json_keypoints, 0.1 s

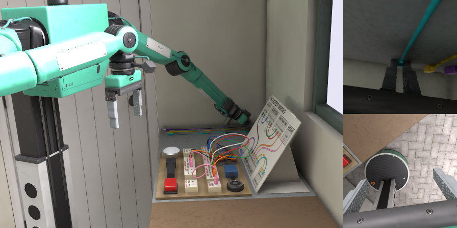R 456 -243 376, 0 0 -100, 1 -100 0, 110. L 537 856 3, 70 33 -64, -42 91 0, 11. Base. Camera 1026 -1109 671, -43 86 -27, 90 43 -5
{"right": {"points": [456.5, -243.0, 495.7, 455.4, -178.2, 375.7, 456.6, -308.2, 375.8]}, "left": {"points": [453.6, 816.4, 80.0, 530.7, 869.5, 3.4, 543.7, 841.6, 3.3]}, "base": [0.0, 0.0, 0.000]}

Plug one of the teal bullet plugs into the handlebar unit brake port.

{"right": {"points": [456.9, -242.8, 495.7, 455.7, -177.8, 375.7, 457.0, -307.8, 375.7]}, "left": {"points": [453.1, 816.2, 80.7, 532.5, 864.2, 3.9, 541.0, 846.1, 3.9]}}
